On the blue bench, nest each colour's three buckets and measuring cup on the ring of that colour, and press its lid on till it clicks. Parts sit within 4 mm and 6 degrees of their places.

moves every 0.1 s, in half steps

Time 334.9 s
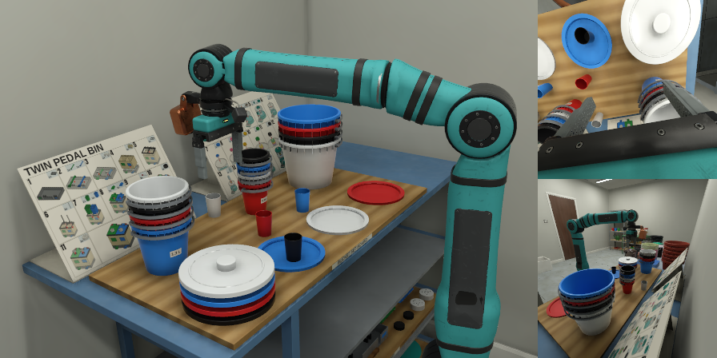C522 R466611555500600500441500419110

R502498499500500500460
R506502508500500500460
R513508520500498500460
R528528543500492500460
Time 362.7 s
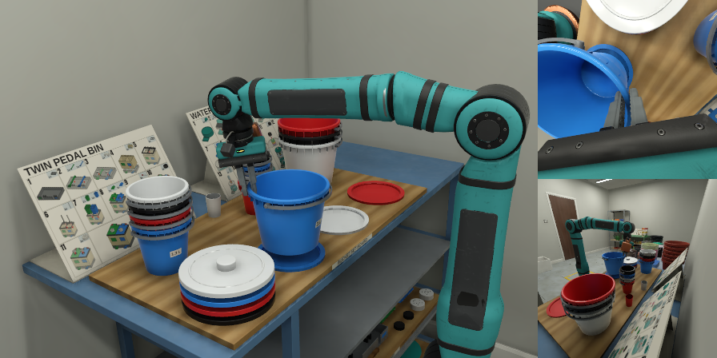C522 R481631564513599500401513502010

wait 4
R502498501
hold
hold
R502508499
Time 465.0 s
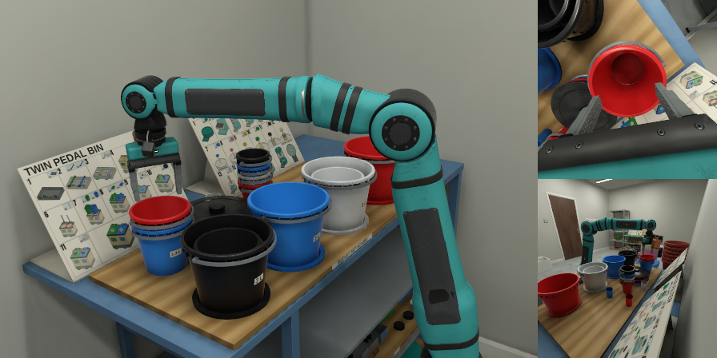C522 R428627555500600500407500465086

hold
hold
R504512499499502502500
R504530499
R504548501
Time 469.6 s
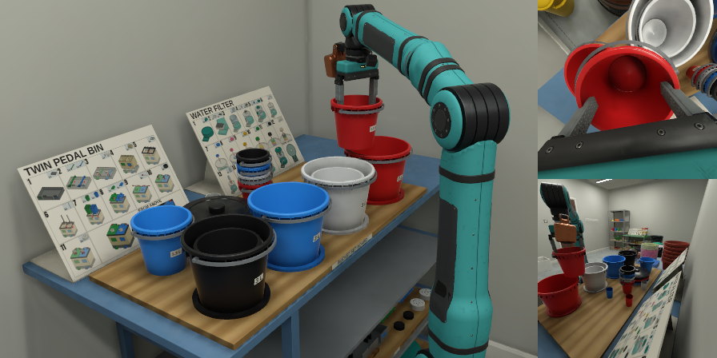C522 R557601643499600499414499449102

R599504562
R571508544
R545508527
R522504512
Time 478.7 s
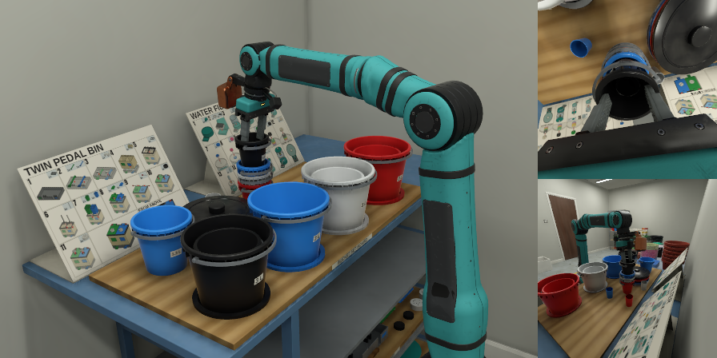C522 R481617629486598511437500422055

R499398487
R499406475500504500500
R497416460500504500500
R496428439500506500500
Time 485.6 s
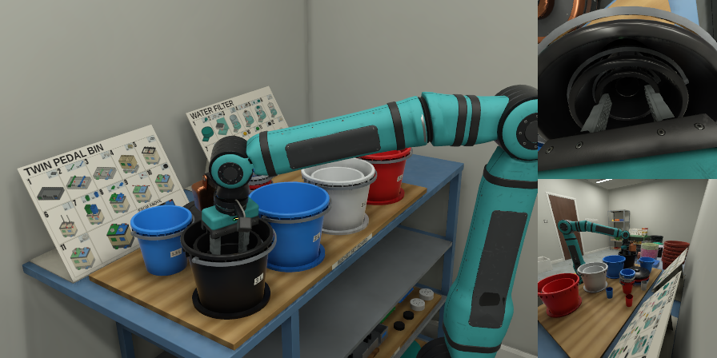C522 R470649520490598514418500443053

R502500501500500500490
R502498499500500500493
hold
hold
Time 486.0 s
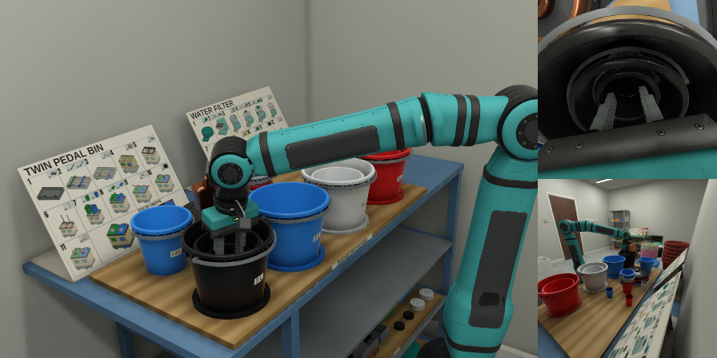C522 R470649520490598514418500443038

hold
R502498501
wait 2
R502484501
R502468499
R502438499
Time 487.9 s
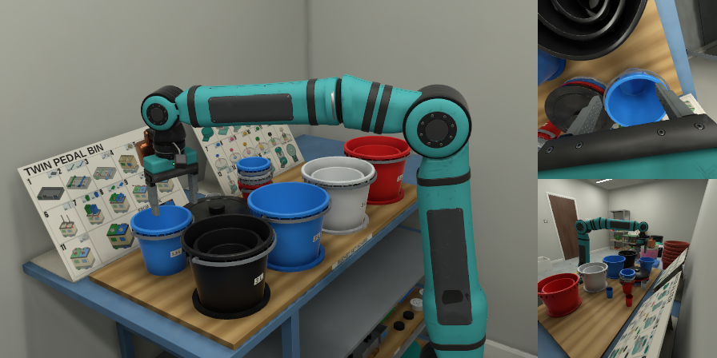C522 R437631548498600502421500438086

R433512563495498495500
R455510542
R474508526498500499500
R489506511
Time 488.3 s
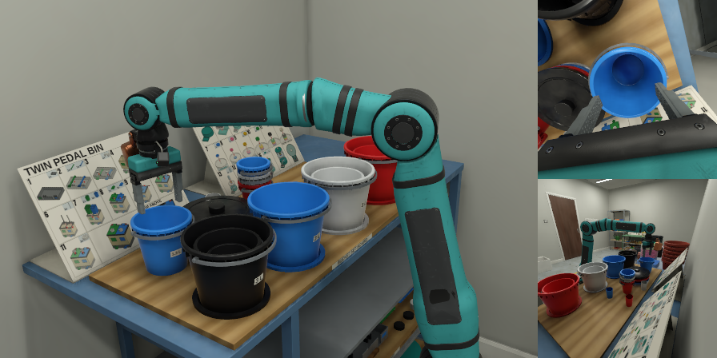C522 R429633555500600500422500438086

hold
hold
hold
R502512501
R502528501500502500500
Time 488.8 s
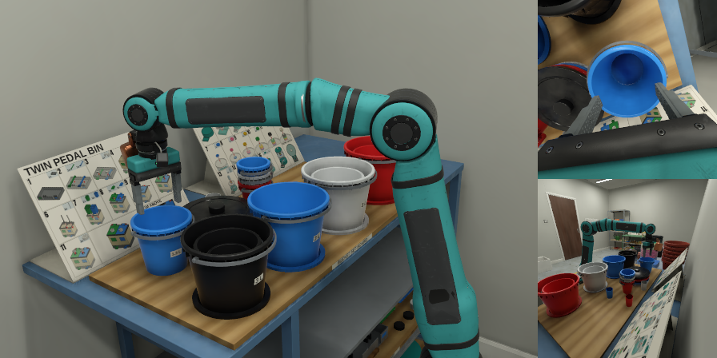C522 R428634555500600500422500438086

R502548501
R504556501
R504548501
R504532501
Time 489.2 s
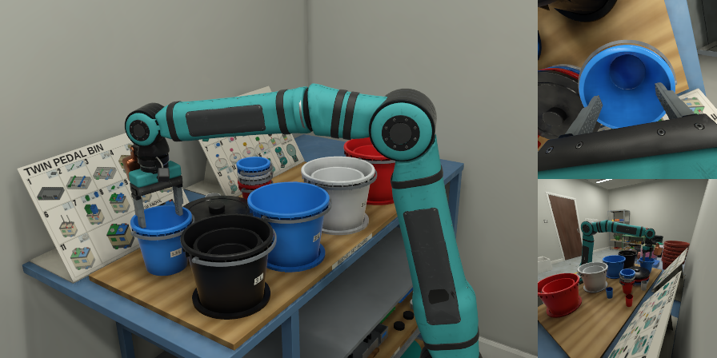C522 R428643555500600500421500438086

R502514501
R502504501499500502521
R502500501499498502500
hold
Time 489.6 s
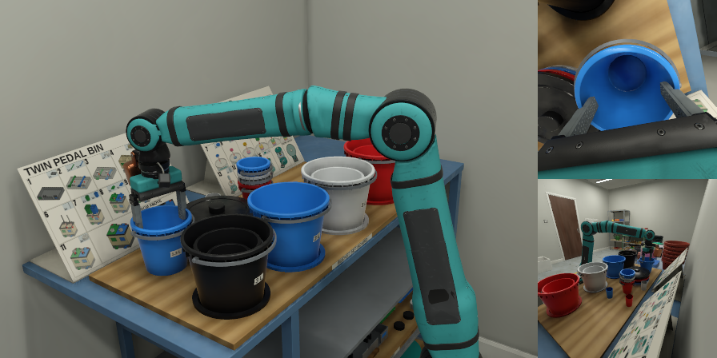C522 R428645556500600500421500438102

hold
hold
R502482501502498501500
R504464499
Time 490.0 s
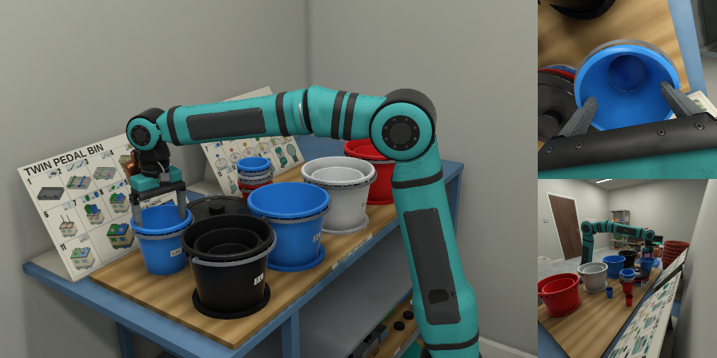C522 R428644556500600500422500437102

R510428501
R520400501500496500500
R536376504500494500500
R555368505500490500500
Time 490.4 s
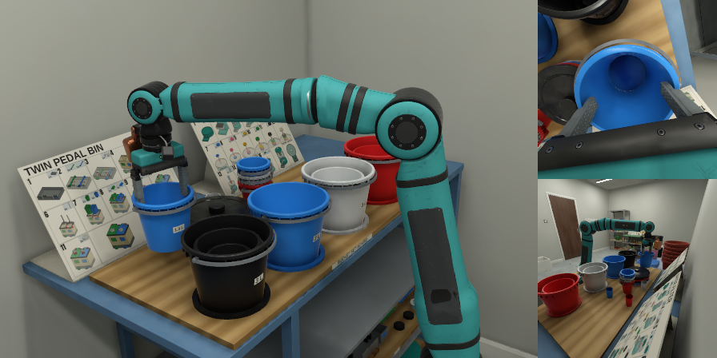C522 R432627556500600500424500435102

R576372509500488500500
R596386512500488500500
R615404513500488500500
R627420512500488500500
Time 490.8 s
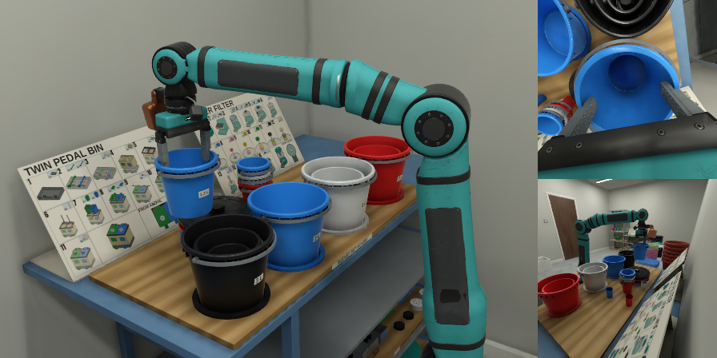C522 R446609558499600500428500430102

R638438513500488500500
R643452514501488498500
R647462516501488498500
R647470516501488498500
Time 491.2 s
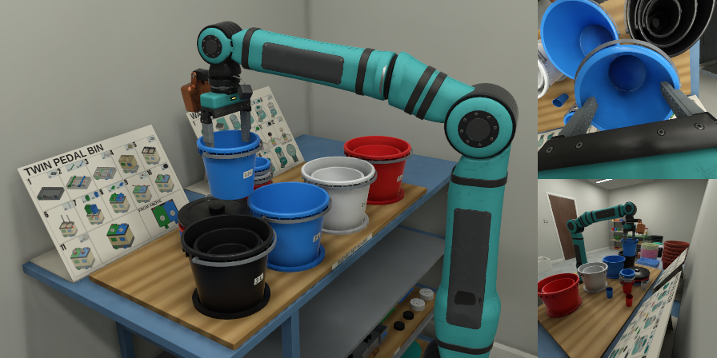C522 R474599561500600500434500424102

R648480514500488500500
R646490513500490500500
R625506512500492500500
R599520509501494498500
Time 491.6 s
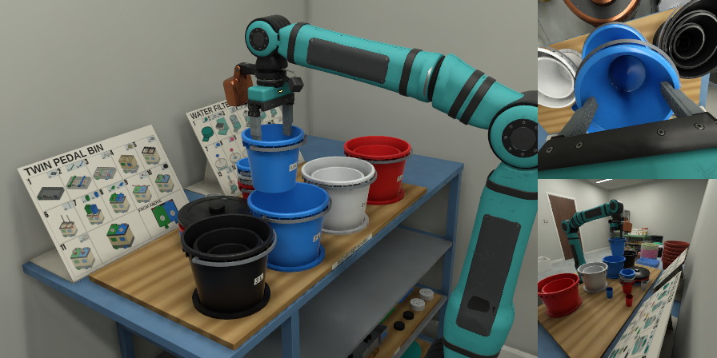C522 R498599564499600500439499421102

R562528507
R534528503
R512518501
R504508499
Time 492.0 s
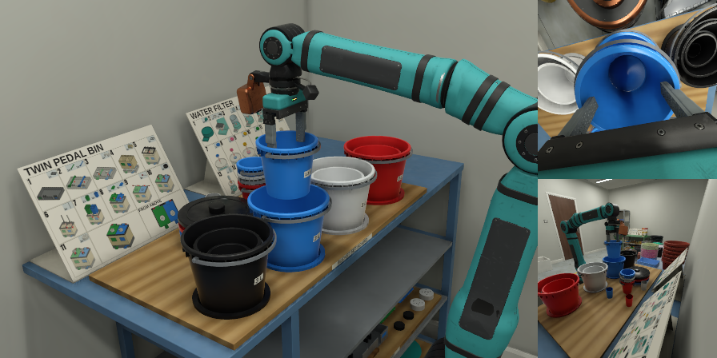C522 R504603564500600500440500420102

hold
hold
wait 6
R501510498
R501528498
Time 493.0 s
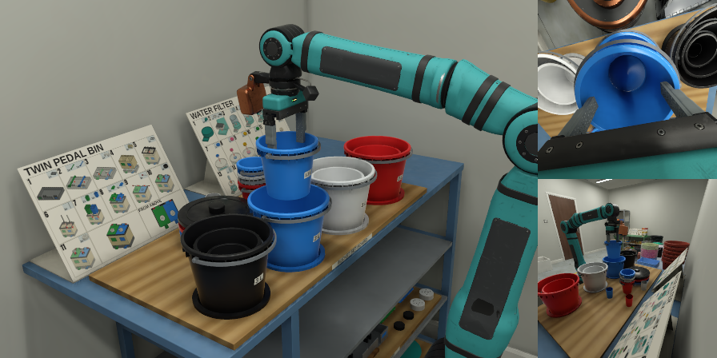C522 R504604564500600500440500420102

R501560498
R502590499499500502500
R502618499
R502630499
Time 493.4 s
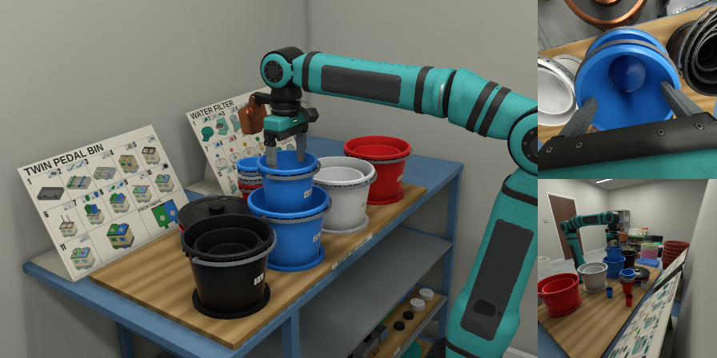C522 R504618564500600500440500420102

R501624498
R502608499
R502582499
R502558499
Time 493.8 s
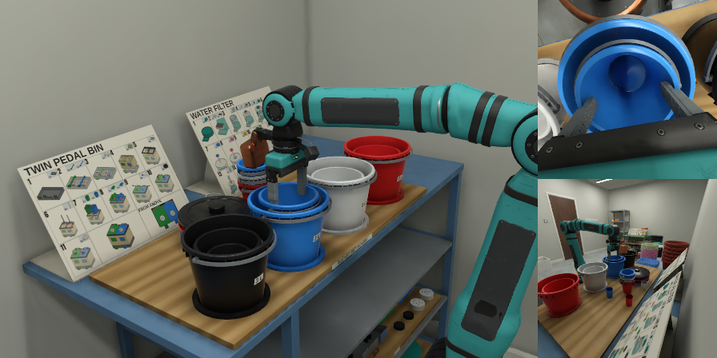C522 R504639564500600500440500420102

R502536499
R502520499
R502510501
hold
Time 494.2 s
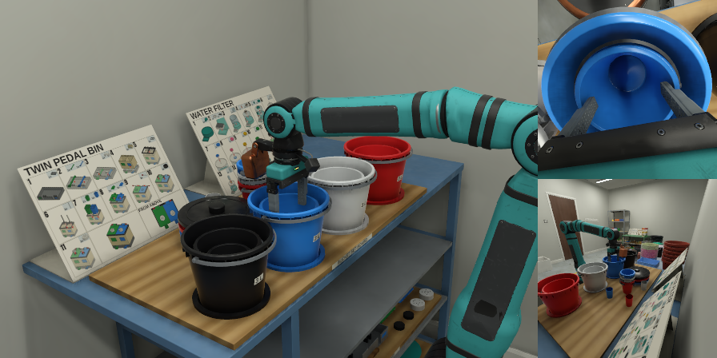C522 R504644564499600500440499420102

hold
R501498498500500500490
R501498498500500500490
R501498498500500500490
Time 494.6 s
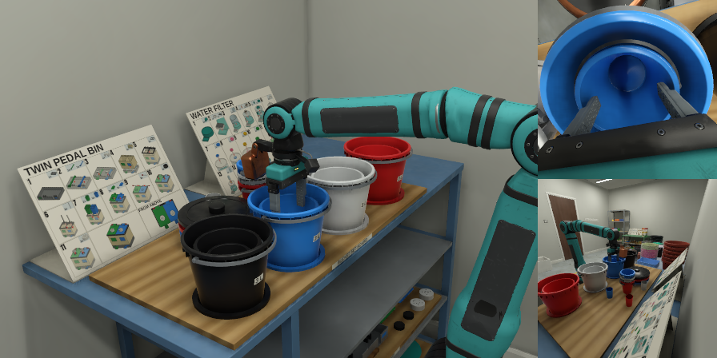C522 R504644564500600500440499420092

R502498499500500500494
hold
hold
hold
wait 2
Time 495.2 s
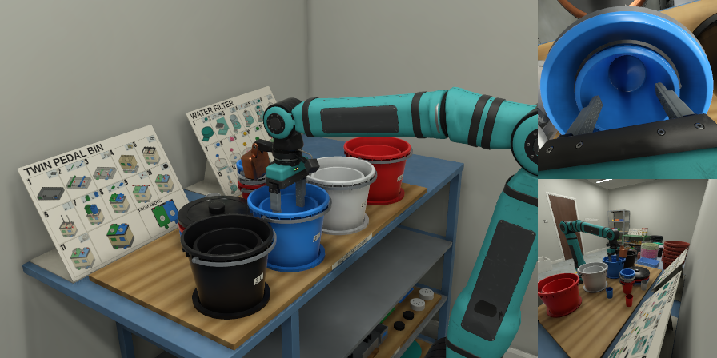C522 R504644564500600500440499420086

R501482498
R500464500
R500432500
R503412505
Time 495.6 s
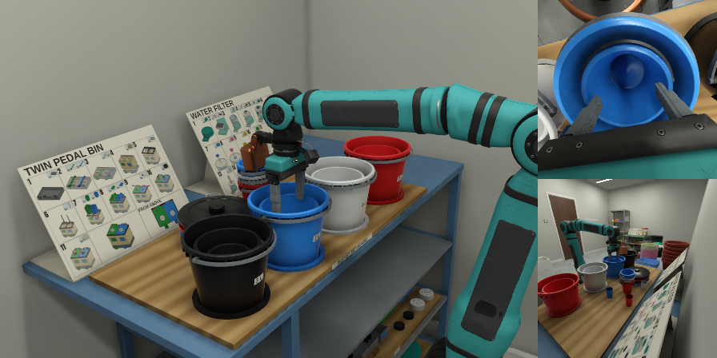C522 R504639564500600500440500420086

R505410520
R507426543500500500460
R509452581500500500460
R510474615500500500460
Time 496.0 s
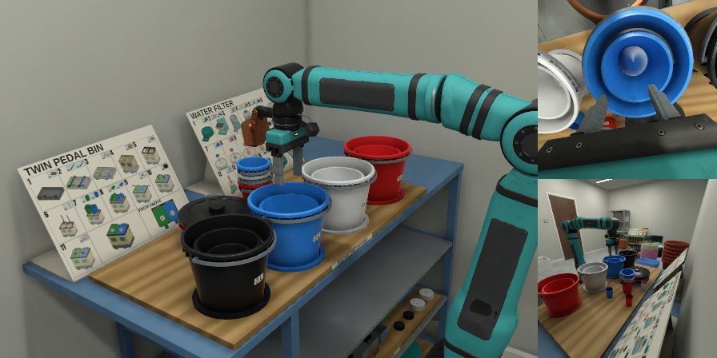C522 R504626571499600500440499420065

R514494639500500500460
R516510647501498498462
R517522650502498499500
R517530650
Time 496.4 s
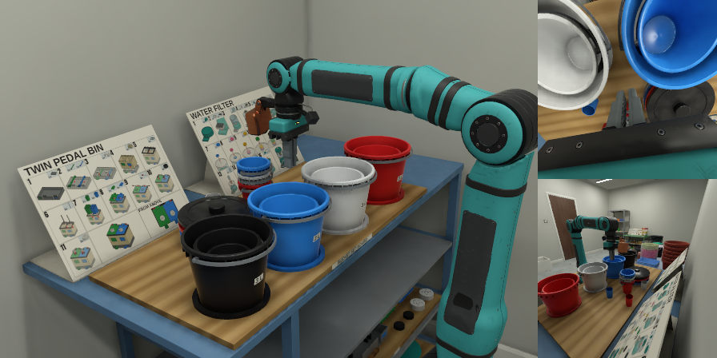C522 R506627600499600499441499420006

R517536650
R516542647
R514550645
R514556637502498499500
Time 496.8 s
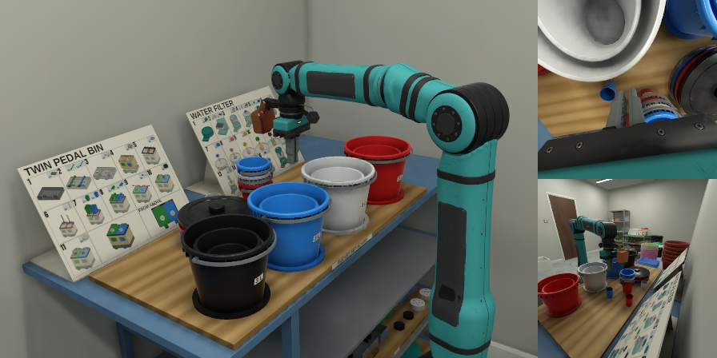C522 R508635626499600499441499420006

R512562615
R512562586
R507552552
R503538526
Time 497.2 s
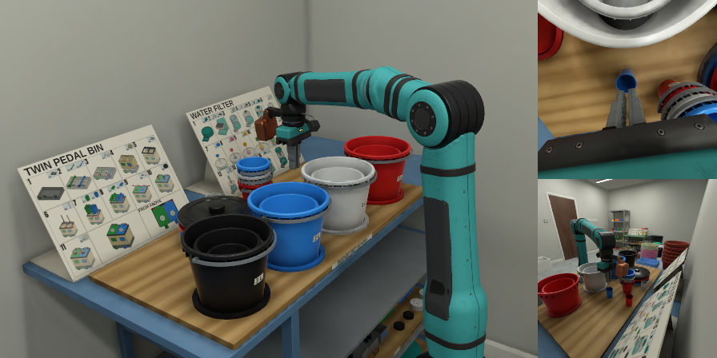C522 R510645641500600500441500419006

R500520508
R500508500
R501500498
hold
hold
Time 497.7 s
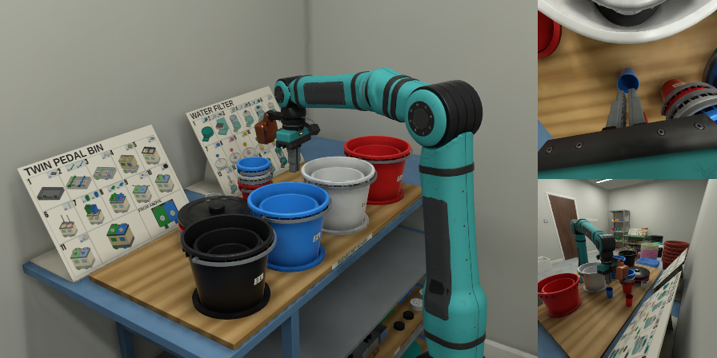C522 R510647642500600500441500419006

R501508496
R501520496500502500500
R501540496
R499554498
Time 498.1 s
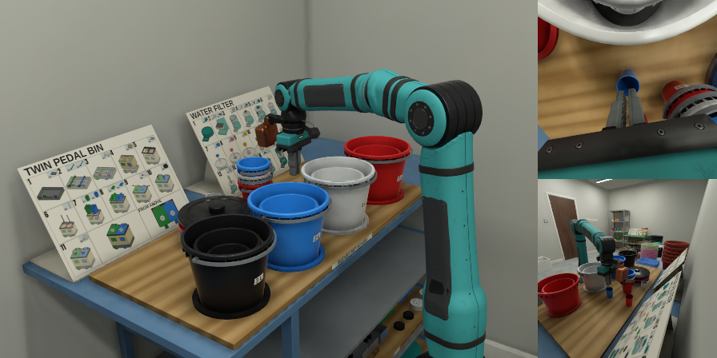C522 R510651641500600500441500420006

R499554498
R501546498
R501532498
R501520496
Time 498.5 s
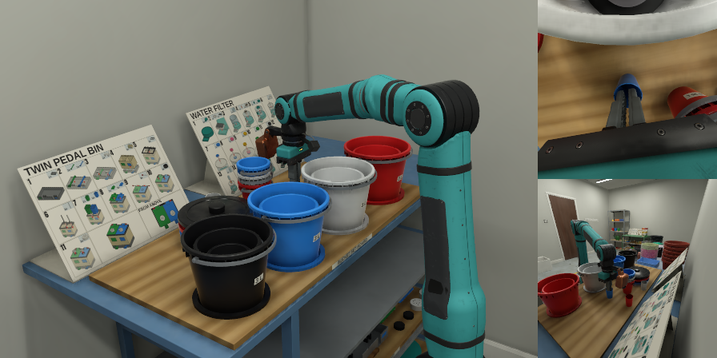C522 R510660642500600500440500420006

R501510498
R501502498500500500509
R501498498
R501496498500498500500
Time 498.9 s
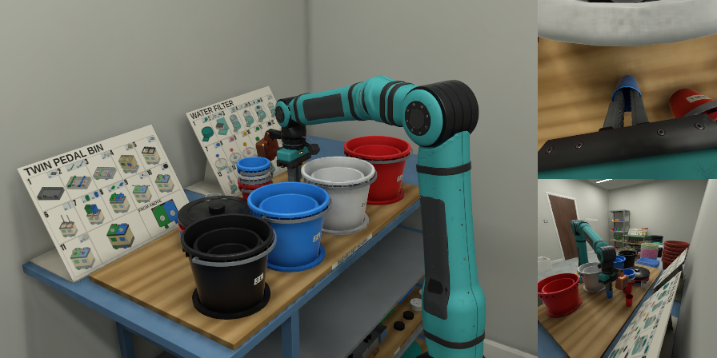C522 R510661642500600500440500420012

hold
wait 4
R501498496
R501496496
R501484496
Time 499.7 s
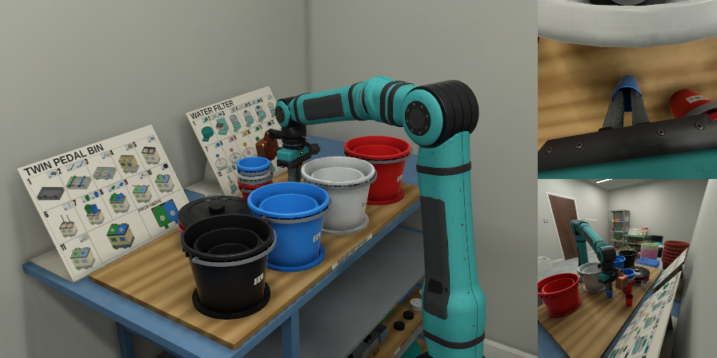C522 R510661641500600500441500419013

R501466498
R501434498
R499404498
R495378495
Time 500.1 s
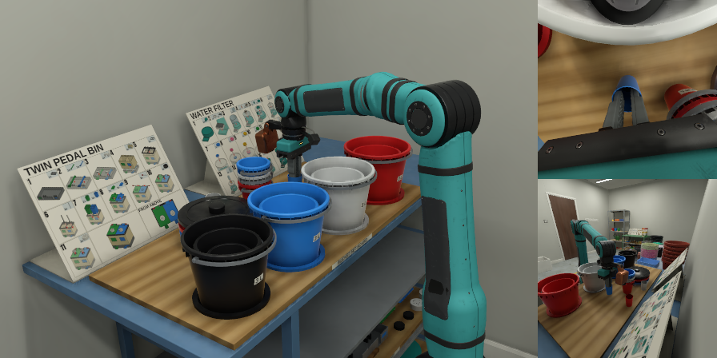C522 R510652642500600500441500419013

R489364493500502500500
R473362486
R454368479500504500500
R426386469
